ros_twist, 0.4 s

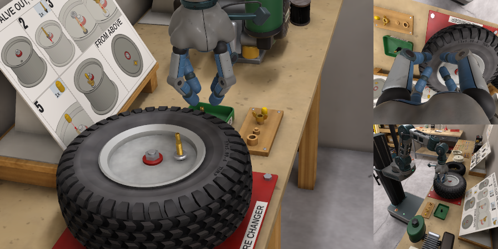R 601 -53 207, 1 0 -100, 44 90 0, 31, tips 0 -25 157, 25 0 157, 0 25 158, -25 0 157. Camera 201 777 734, 39 -74 -54, -90 -43 -7

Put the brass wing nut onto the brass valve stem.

twist: {linear: {x: -0.022, y: -0.246, z: -0.085}, angular: {x: 0.01, y: 0.00, z: -0.40}}
gripper: {position: 0.032}
thumb: {thumb_x: 0.000, thumb_y: 0.000, thumb_z: 0.000}
index: {index_x: 0.000, index_y: 0.000, index_z: 0.000}
middle: {middle_x: 0.000, middle_y: 0.000, middle_z: 0.000}
ring: {ring_x: 0.000, ring_y: 0.000, ring_z: 0.000}
